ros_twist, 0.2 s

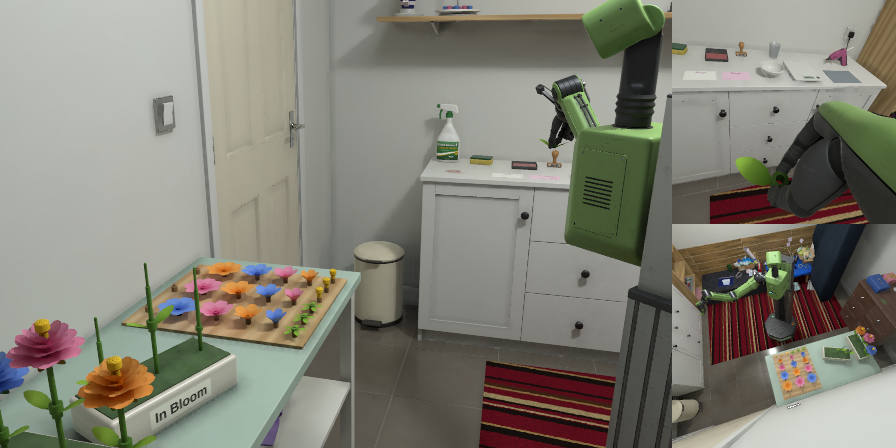R 599 -530 303, 36 4 -93, 11 -99 0, 4, tips 15 32 124, 16 59 125, 7 44 67, -10 42 59. Base. Camera -574 1078 643, 79 -53 -30, -56 -83 -1

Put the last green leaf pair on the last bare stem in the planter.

twist: {linear: {x: 0.000, y: 0.004, z: 0.002}, angular: {x: 0.00, y: 0.00, z: 0.00}}
gripper: {position: 0.000}
thumb: {thumb_x: 0.000, thumb_y: 0.000, thumb_z: 0.000}
index: {index_x: 0.000, index_y: 0.000, index_z: 0.000}
middle: {middle_x: 0.000, middle_y: 0.000, middle_z: 0.000}
ring: {ring_x: 0.000, ring_y: 0.000, ring_z: 0.000}
cmd_vel: {linear: {x: 0.000, y: 0.000}, angular: {z: 0.30}}
